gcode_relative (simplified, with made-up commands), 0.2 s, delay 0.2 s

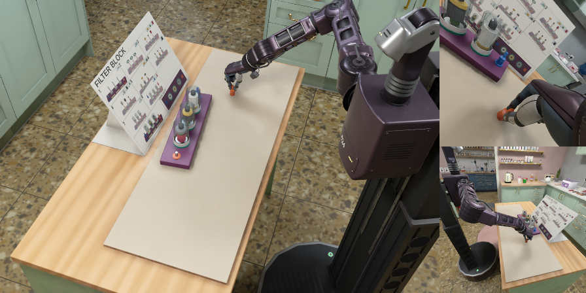R 309 -548 46, 0 0 -100, 89 -46 0, 0, tips 12 30 106, 14 46 106, 6 36 62, -8 34 55, -18 33 50. Base. Camera 562 749 1168, -11 -67 -74, -99 13 4

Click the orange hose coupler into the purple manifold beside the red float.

G91 G1 X1.1 Y1.1 Z3.3 A0.0 B0.0 C0.0 S0.3
M100 (index) -0.1 1.0 -0.6
M100 (middle) 0.0 0.1 -1.0
M100 (ring) 0.0 0.0 -1.3
M100 (little) 0.9 0.0 -0.9
